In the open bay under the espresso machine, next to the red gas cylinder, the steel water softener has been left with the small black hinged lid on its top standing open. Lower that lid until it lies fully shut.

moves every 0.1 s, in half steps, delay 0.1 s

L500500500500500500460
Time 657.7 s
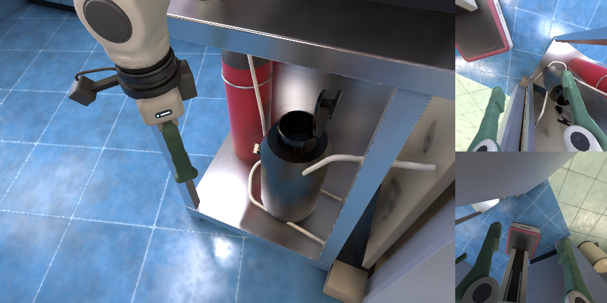C554 R564547268500600500533500406100e530508221 L470590318500600500466500594100e416523342

L504512491497494495460
L513530479491484486460
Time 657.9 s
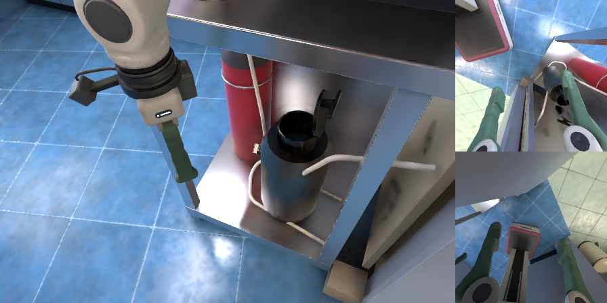C554 R564547268500600500534500406100e530507221 L470591318501600499464501593100e416525342

L523544464485474476500
L532552454477464470460
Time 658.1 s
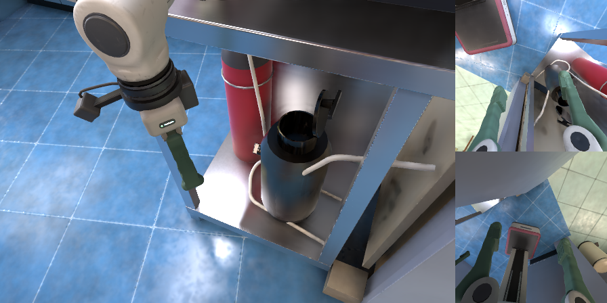C554 R564547268500600500534500406100e530507221 L473596314510599494456510589086e414530341

L538550454469458468460
L540544462464458469460
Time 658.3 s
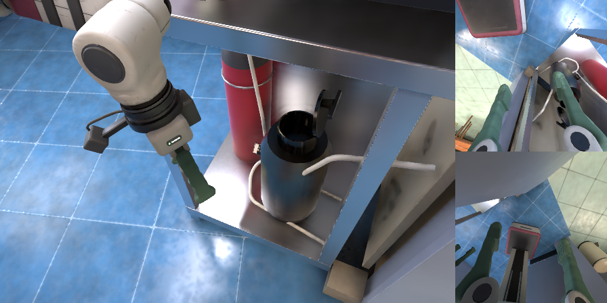C554 R564547268500600500534500406100e530507221 L478603308527595483442530576064e410538339

L541540477463458473460
L544538490461456474460
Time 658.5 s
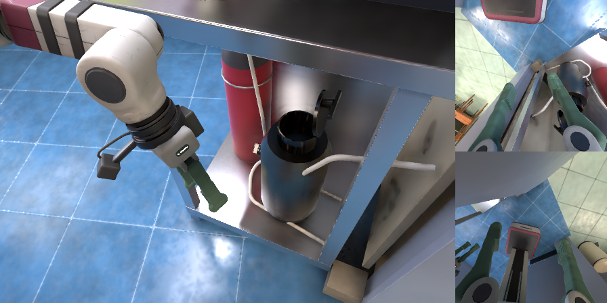C554 R564547268500600500534500406100e530507221 L481606306537590477436542564050e405546335

L545534503461456474460
L541532516463456475460
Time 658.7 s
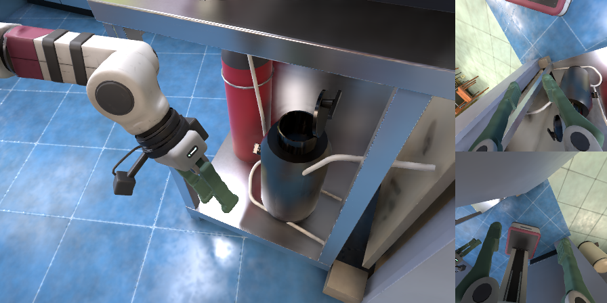C554 R564547268500600500534500406100e530507221 L486610306550582471432557545032e401556330

L539528524463454475500
L540526528463454473500
